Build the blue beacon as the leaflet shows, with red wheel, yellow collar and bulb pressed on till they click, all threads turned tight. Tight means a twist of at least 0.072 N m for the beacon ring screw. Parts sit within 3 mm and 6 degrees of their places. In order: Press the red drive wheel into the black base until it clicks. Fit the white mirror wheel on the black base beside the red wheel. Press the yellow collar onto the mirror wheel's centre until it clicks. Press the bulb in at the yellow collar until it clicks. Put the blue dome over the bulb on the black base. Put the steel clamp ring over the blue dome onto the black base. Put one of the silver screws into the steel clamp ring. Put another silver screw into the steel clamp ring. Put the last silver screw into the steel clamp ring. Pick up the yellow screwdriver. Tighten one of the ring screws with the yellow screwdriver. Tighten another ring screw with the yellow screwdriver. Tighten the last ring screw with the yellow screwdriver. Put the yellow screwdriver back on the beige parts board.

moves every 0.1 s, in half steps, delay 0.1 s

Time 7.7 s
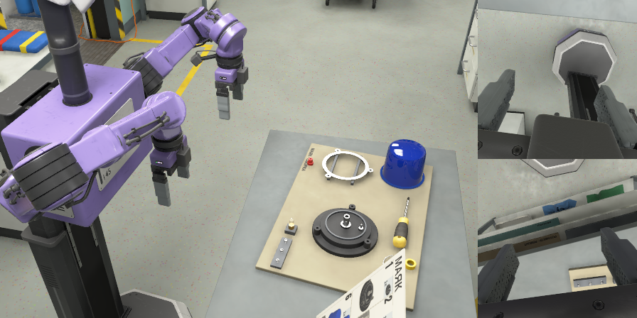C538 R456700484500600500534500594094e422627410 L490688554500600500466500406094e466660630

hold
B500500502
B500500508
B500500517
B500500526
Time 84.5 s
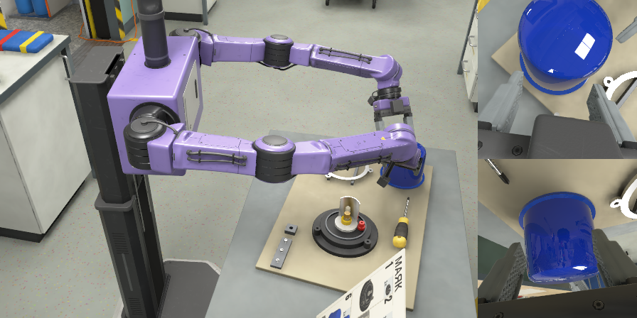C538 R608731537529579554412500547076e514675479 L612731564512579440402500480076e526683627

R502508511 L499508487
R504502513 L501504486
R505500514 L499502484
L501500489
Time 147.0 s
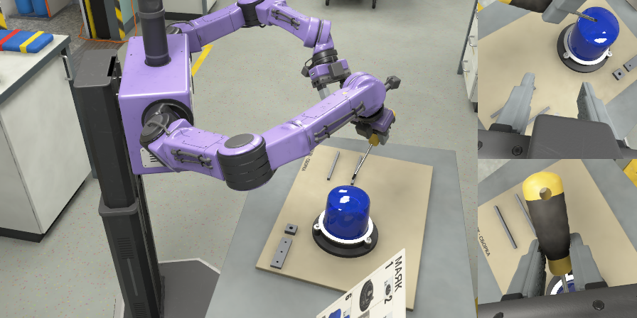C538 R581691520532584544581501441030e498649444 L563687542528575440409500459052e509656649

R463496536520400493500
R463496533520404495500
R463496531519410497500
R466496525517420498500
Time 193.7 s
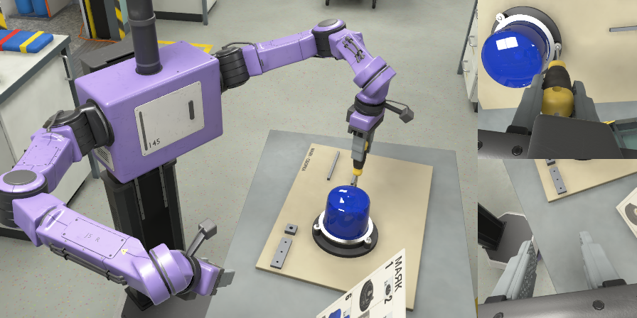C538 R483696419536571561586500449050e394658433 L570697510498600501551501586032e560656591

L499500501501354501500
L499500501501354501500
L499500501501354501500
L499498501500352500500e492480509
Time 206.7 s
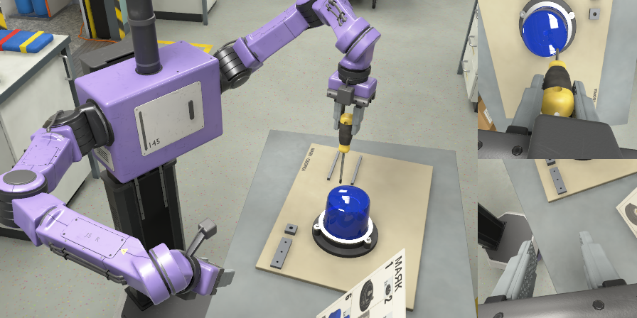C538 R483696419536571561586500449050e394658433 L557672500499600498412500547032e549629584

L471498480500400500500e465460485
L471498480500400500500e463460482
L471498480500400500500e460458482
L471498480500400500500e457458479
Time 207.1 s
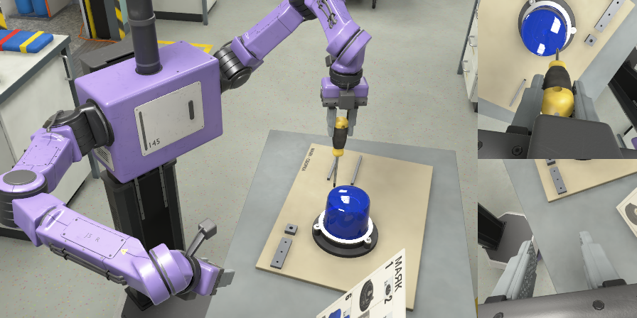C538 R483696419536571561586500449050e394658433 L553671497501600497400501494032e543623582

L473500482500400500500
L473500482500400500500
L473498482500404500500
L474498483499412501500e453468478
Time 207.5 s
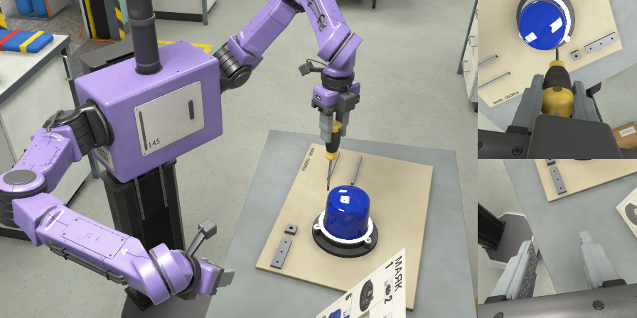C538 R483696419536571561586500449050e394658433 L548672493502600498418501443032e536616578

L478500485499420501500e459474478
L481504488500432500500e464480481
L485514489500442500500e470484481
L486546491500452500500e482492483
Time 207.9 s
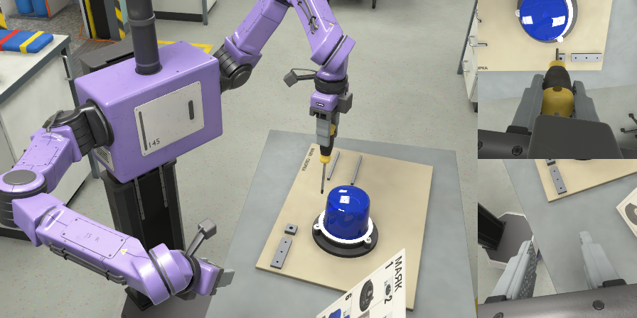C538 R483696419536571561586500449050e394658433 L545672491502600499450500413032e529611574

L489580494500462500500e497500481
L493604495500476500500e510508481
L497606500e515514481
L500586500e516514485
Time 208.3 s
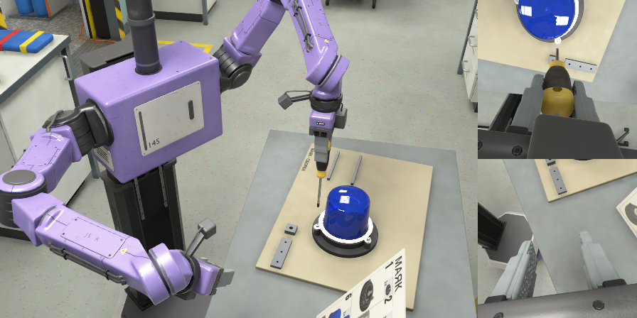C538 R483696419536571561586500449050e394658433 L543684490503600500468501405032e527611571

L499562501
L499532501
L499516501
hold
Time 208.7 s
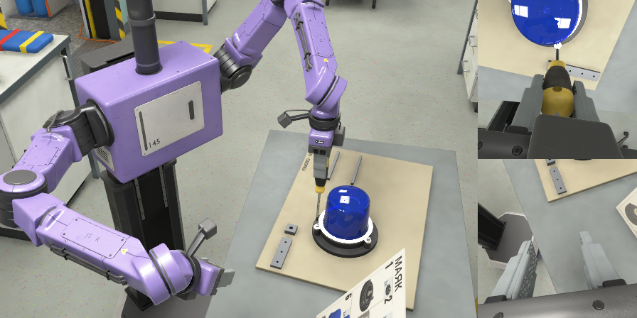C538 R483696419536571561586500449050e394658433 L543694490503600500469500405032e529613569

hold
hold
hold
L501504501
L503510500500500497500
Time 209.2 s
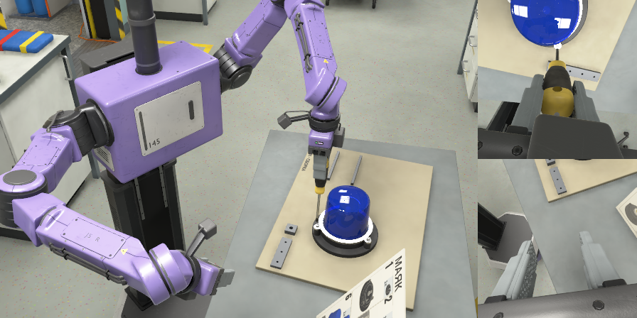C538 R483696419536571561586500449050e394658433 L543694490503600499469500405032e529613569

L503516500
L503516500
L500514500
L500512500500506500500
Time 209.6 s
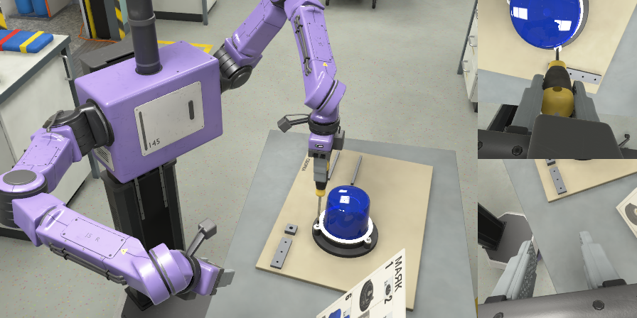C538 R483696419536571561586500449050e394658433 L544697490504600500469501405032e530613568

L499508501500544500500
L500506503500586500500e546530521
L503506503500620500500
L503504503500636500500
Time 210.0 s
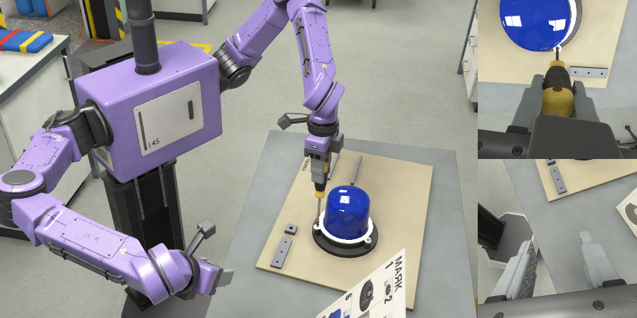C538 R483696419536571561586500449050e394658433 L543697490504600498445501416032e532615569

L503504503499642501500e567556526
L503504503500644500500
L503504500500644500500e560562519
L503504500500644500500
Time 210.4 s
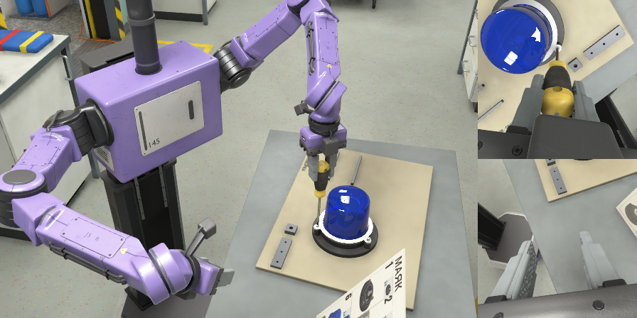C538 R483696419536571561586500449050e394658433 L543698490502600496402501478032e542622574

L503504500500644503500
L503504500499644501500e542558505
L503504500499644501500
L503504500499644501500
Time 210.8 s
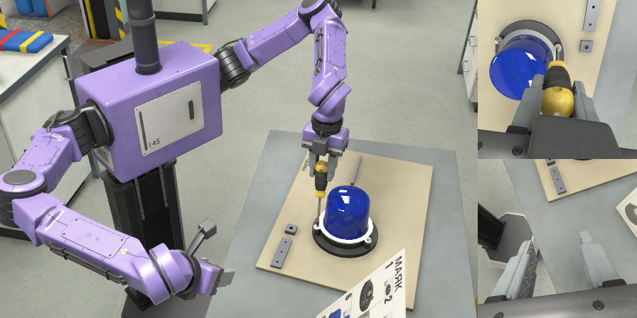C538 R483696419536571561586500449050e394658433 L544698490499600497421501562032e551633575

L501504499500646503500e529550493
L501504499500646503500
L500502500500646500500
L500502500499644501500e520546490
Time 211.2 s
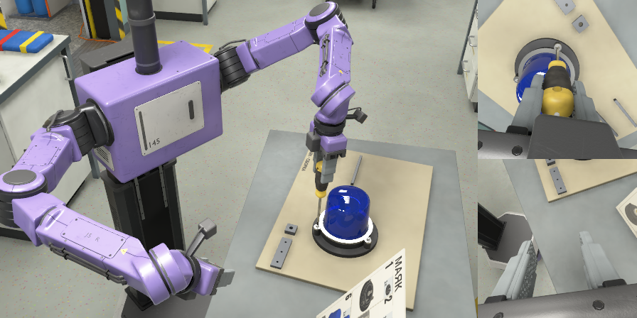C538 R483696419536571561586500449050e394658433 L544698490497600499489500599032e554640574

L500502500500644503500
L500502500501644501500
L499502499501644501500e514542485
L497502500500644500500
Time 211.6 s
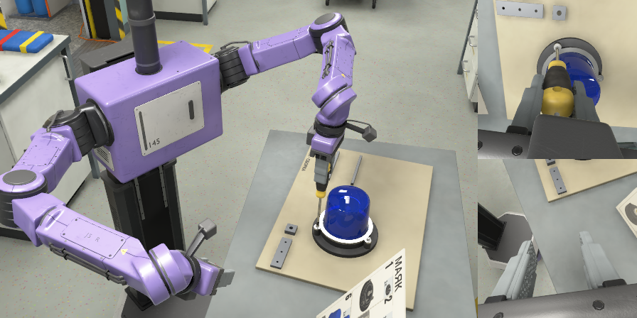C538 R483696419536571561586500449050e394658433 L544698490497600502563500578032e557646572

L499502501501646501500
L499502501501638501500
L499502501501600501500
L499502501501558501500
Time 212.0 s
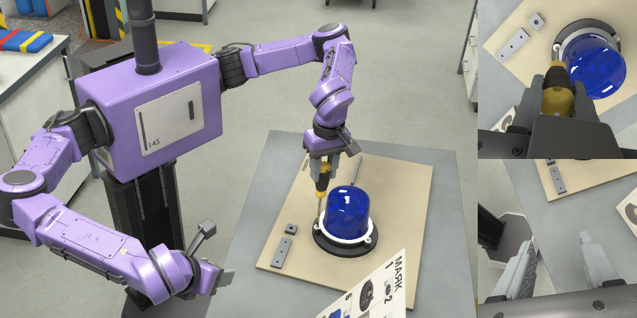C538 R483696419536571561586500449050e394658433 L544698489499600503598500522032e558650570

hold
hold
hold
hold
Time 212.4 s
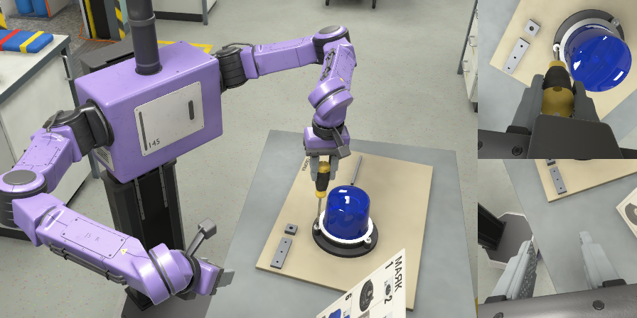C538 R483696419536571561586500449050e394658433 L544698490500600503600500505032e558652570

L500498503501484501500e500500497
L500492503501464501500
L500490503501426501500
L500492503501392501500
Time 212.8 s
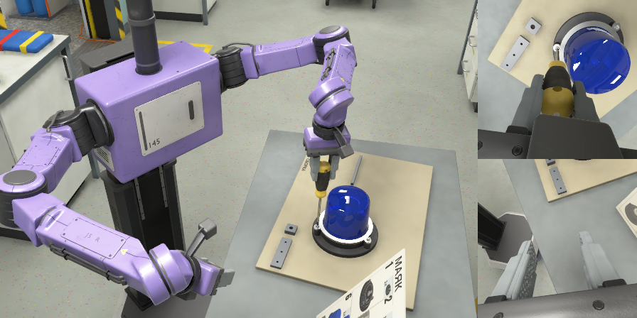C538 R483696419536571561586500449050e394658433 L544697490499600503599500516032e559652570

L499494501501370501500e490466509
L500496500500360500500
L500498500500356500500
L501498501501354499500e486464515
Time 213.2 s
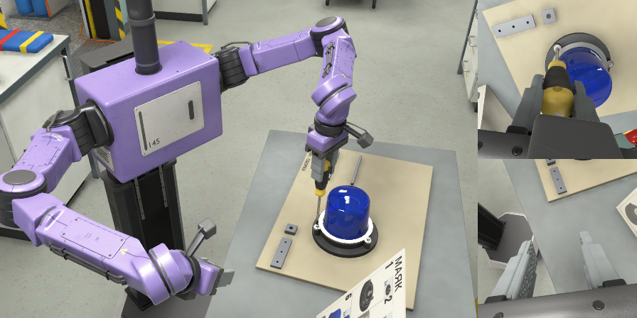C538 R483696419536571561586500449050e394658433 L544697490496600502566501575032e557647572

L500498503500354500500
L500498503500354500500
L499498501500354500500
L499500501501352501500e478458509
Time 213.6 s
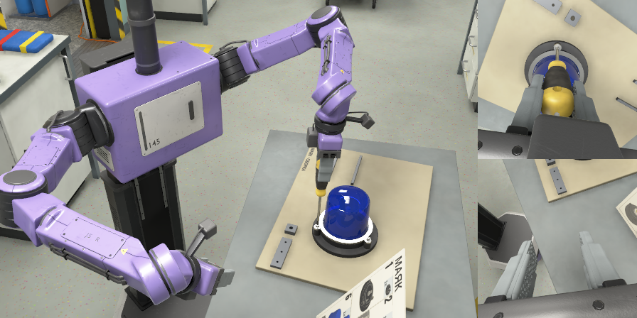C538 R483696419536571561586500449050e394658433 L544697490496600499482501598032e554639575

L499500501501352501500
L499500501501352501500
L499498501500354500500e469452501
L499498501500354500500
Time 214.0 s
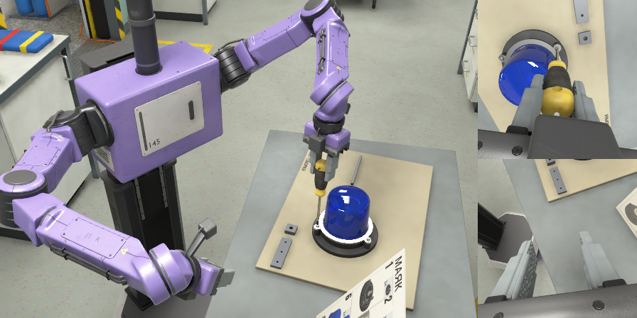C538 R483696419536571561586500449050e394658433 L544697490498600497422500562032e551633575

L499498501500354500500
L499498499500352500500e455446489
L499498499500352500500
L499500499500352500500
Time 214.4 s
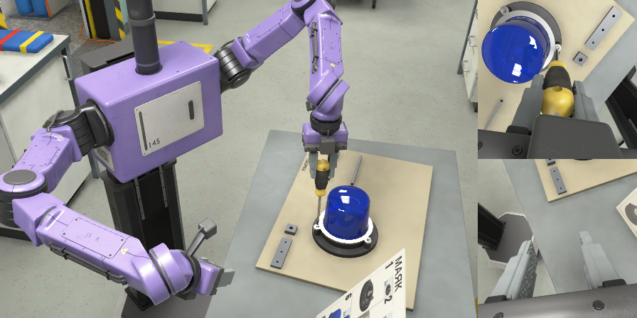C538 R483696419536571561586500449050e394658433 L544697490501600496401500487032e544625575

L500500500500354500500e438448475
L500498500500354500500
L500498500500354500500e431456468
L501498499500354500500
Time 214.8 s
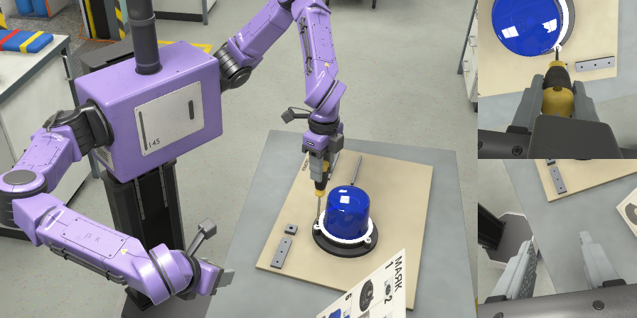C538 R483696419536571561586500449050e394658433 L543697490503600498441500419032e535616571

L501498499500354500500e427464461
L501500499500360500500
L500504497500398500500
L500510500500448500500
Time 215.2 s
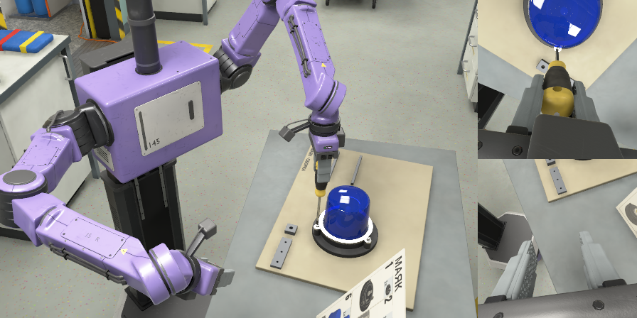C538 R483696419536571561586500449050e394658433 L544697490504600501516501401032e523610565

L500510500500522500500e517508504
L500508503500584500500e548518524
L498506504500626500500e570530536
L501504504501644501500
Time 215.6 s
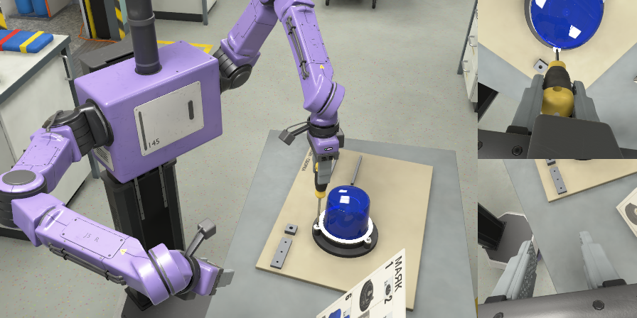C538 R483696419536571561586500449050e394658433 L543698490505600500505500400032e522610564

L501504504501650501500
L503504503501652501500e580554536
L503504503501654501500
L503504503501654501500
